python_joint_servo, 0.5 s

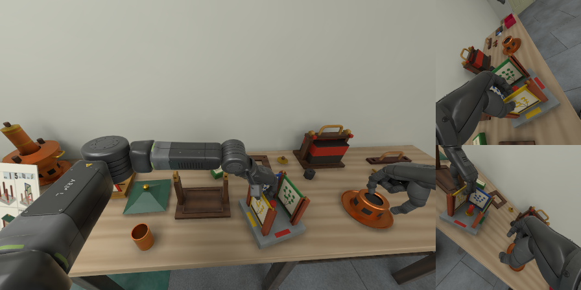R joints 81 85 -67 120 89 -66 11, 401 -338 303, -1 -1 -100, 91 42 -1, 25, tips 15 19 124, 15 75 125, 6 43 74, -10 40 66, -21 39 59. L joints 82 23 -91 99 71 -50 18, 448 -64 179, 1 -3 -100, -46 89 -3, 14, tips 15 -32 124, 23 -61 125, 7 -61 125, -10 -40 62, -22 -40 56. Torso joints 353. Base. Camera 81 15 659, 78 16 -61, 20 -98 0
right.servo_j([1.406, 1.480, -1.161, 2.091, 1.552, -1.159, 0.197])
right.gripper.move(0.025)
right.move_thumb(0.015, 0.019, 0.124)
right.move_index(0.015, 0.075, 0.125)
right.move_middle(0.006, 0.043, 0.074)
right.move_ring(-0.010, 0.040, 0.066)
right.move_little(-0.021, 0.039, 0.059)
left.servo_j([1.435, 0.397, -1.589, 1.724, 1.232, -0.865, 0.323])
left.gripper.move(0.014)
left.move_thumb(0.015, -0.032, 0.124)
left.move_index(0.023, -0.061, 0.125)
left.move_middle(0.007, -0.061, 0.125)
left.move_ring(-0.010, -0.040, 0.062)
left.move_little(-0.022, -0.040, 0.056)
torso.move(0.353)
base.move(0.000, 0.000, 0.000)

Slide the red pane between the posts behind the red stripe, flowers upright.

right.servo_j([1.405, 1.480, -1.162, 2.092, 1.551, -1.157, 0.197])
right.move_middle(0.006, 0.044, 0.074)
right.move_little(-0.021, 0.040, 0.059)
left.servo_j([1.508, 0.426, -1.565, 1.762, 1.300, -0.909, 0.333])
left.gripper.move(0.015)
left.move_middle(0.007, -0.062, 0.125)
left.move_ring(-0.010, -0.040, 0.066)
left.move_little(-0.021, -0.040, 0.059)
